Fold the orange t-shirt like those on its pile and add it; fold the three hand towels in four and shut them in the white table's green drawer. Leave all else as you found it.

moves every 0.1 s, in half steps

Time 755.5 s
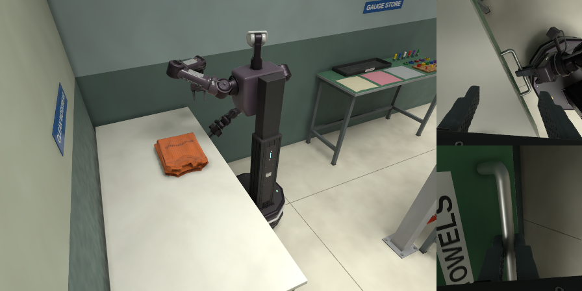C537 R467808685425557467553582522012e583731723 L460731704500600500599500488067e434646637

R492500502
R492500502
R489500501
R486500498
R500500500500500500500
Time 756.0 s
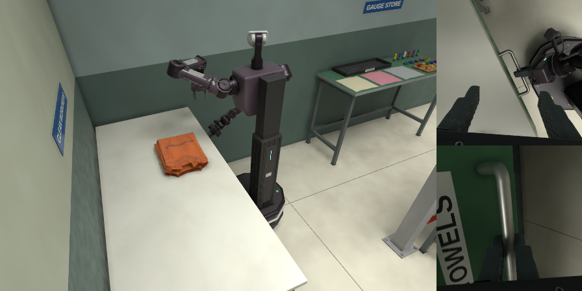C537 R466808685425558468553582522012e582731723 L461731704500600500599500488067e434646637

R499500503
hold
hold
hold
hold
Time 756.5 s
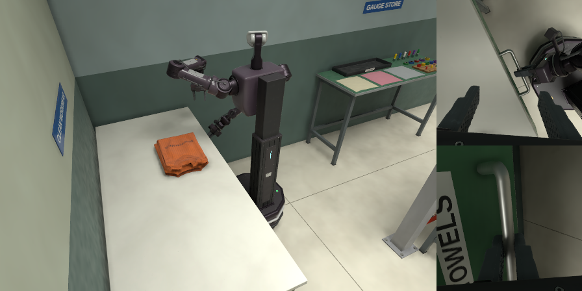C537 R466808685425558467553582523012e582731723 L460731704500600500599500488067e434646637

R502498499
hold
hold
hold
R502498499500500500525
hold
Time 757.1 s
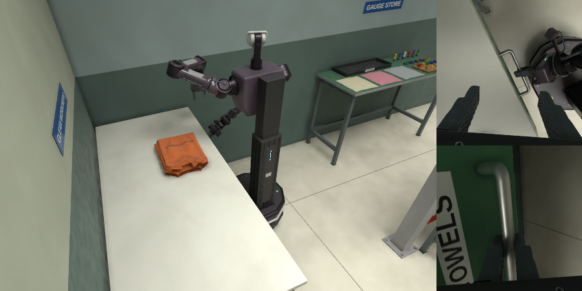C537 R466808685425558467553582523012e583731723 L460731704500600500599500488067e434646637

hold
hold
hold
hold
hold
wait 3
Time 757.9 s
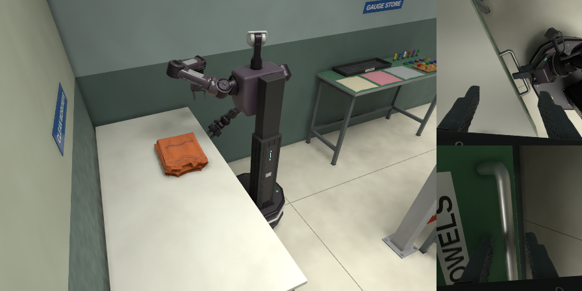C537 R466808685425558467553582522037e583731723 L460731704500600500599500488067e434646637

R503498501501502502500
hold
hold
hold
R514490507 L504498498500500500503
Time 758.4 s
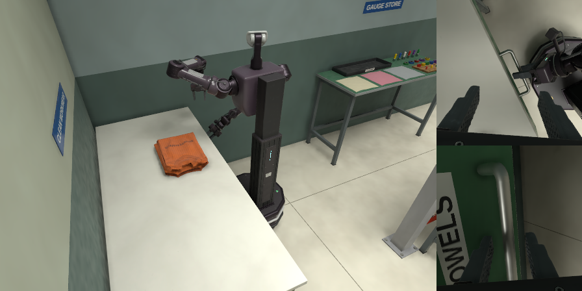C537 R467808685424557468553582522037e583731723 L460731704500600500599500488067e434646637

R529478515500500500503 L504498498500500500509
R546466523
R558454524500498500514 L504498500500500500517
R560450525
R559448523500498500510 L502498499501500502509
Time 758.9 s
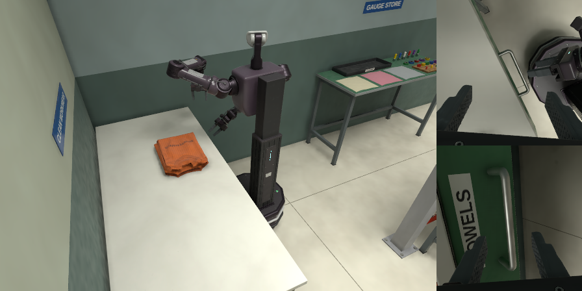C537 R480797692425558468553582523058e597726732 L460731704500600500599500488090e434646637

R558446524
R558446524500500500512 L501498497500500500506
R556446525
R555444523498500501512 L504498498500500500504
R550440523
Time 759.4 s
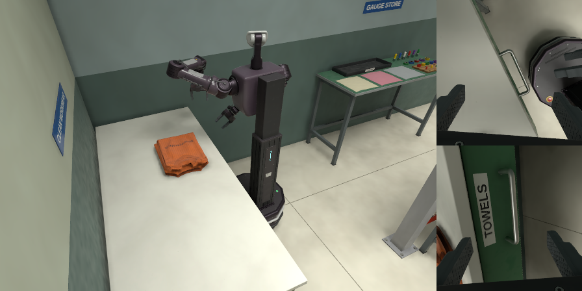C537 R495782698425558468553582522085e615717739 L460731704500600500599500488100e434646636

R550438521500498500510 L502498499500500500504
R548436522e550450516
R545436521500500500510 L502500499500500500504
R543436522
R542436520500500500505
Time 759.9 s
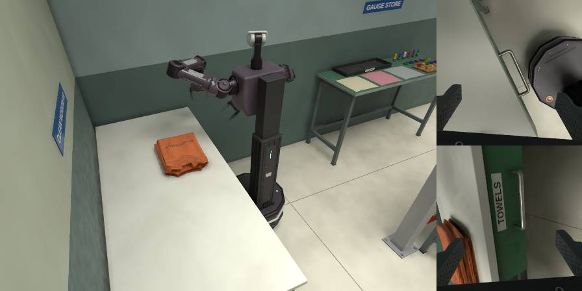C537 R508765705425558468553582523110e630704742 L460731704500600500599500488108e434646637

R536448516
R525462510
R511480506
hold
hold
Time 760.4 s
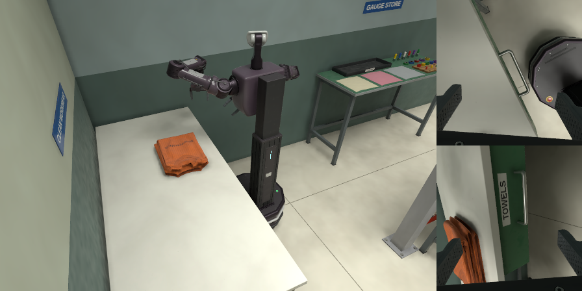C537 R512758707425558468553582523110e637698741 L460731704500600500599500488108e434646637

hold
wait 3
L504498498
hold
hold
hold
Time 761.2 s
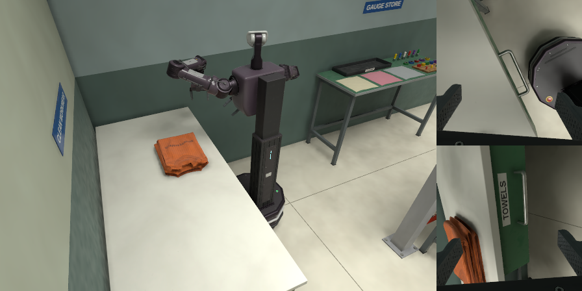C537 R512758707425558468553582523110e637698741 L461731704500600500599500488108e434646637

hold
hold
hold
hold
hold
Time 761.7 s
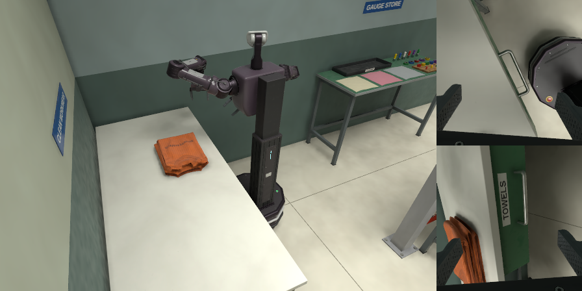C537 R512758707425558468553582523110e637698741 L461731704500600500599500488108e434646637

done
